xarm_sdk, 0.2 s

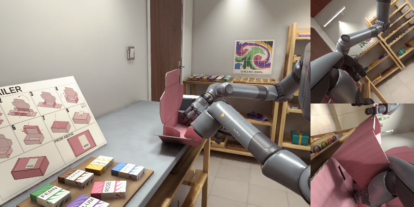R 571 -90 882, 65 19 -74, -11 98 15, 0, tips 17 36 124, 24 51 125, 6 51 122, -13 51 119. L 388 33 894, 3 -57 -82, -4 82 -58, 48, tips 17 -14 124, 26 -79 125, 6 -79 125, -15 -79 121. Base. Camera 209 938 1240, 45 -86 -24, -89 -46 -1
right.set_servo_cartesian([570.5, -90.4, 881.5, 168.2, 41.0, 178.8])
right.set_gripper_position(0)
right.move_thumb(17.3, 35.9, 124.1)
right.move_index(23.9, 51.3, 124.6)
right.move_middle(5.6, 50.8, 122.2)
right.move_ring(-13.0, 51.0, 118.9)
left.set_servo_cartesian([387.9, 32.5, 893.7, -144.9, 0.0, -177.0])
left.set_gripper_position(426)
left.move_thumb(16.5, -14.4, 123.7)
left.move_index(26.4, -78.7, 124.5)
left.move_middle(5.6, -79.3, 124.5)
left.move_ring(-15.5, -79.0, 121.1)
base.move(0.0, 0.0, 0.0)

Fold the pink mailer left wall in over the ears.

right.set_servo_cartesian([572.3, -91.7, 873.4, 167.8, 40.6, 178.8])
right.set_gripper_position(1)
right.move_thumb(20.3, 46.8, 121.1)
right.move_index(23.8, 46.3, 122.6)
right.move_middle(5.6, 47.6, 121.0)
right.move_ring(-13.0, 53.0, 119.9)
left.set_servo_cartesian([403.2, 33.3, 896.6, -144.8, 0.0, -176.9])
left.set_gripper_position(427)
left.move_thumb(16.6, -15.1, 123.4)
left.move_index(26.6, -78.3, 124.5)
left.move_middle(5.6, -79.4, 124.5)
left.move_ring(-15.5, -78.8, 121.0)
base.move(0.1, 0.0, 0.0)
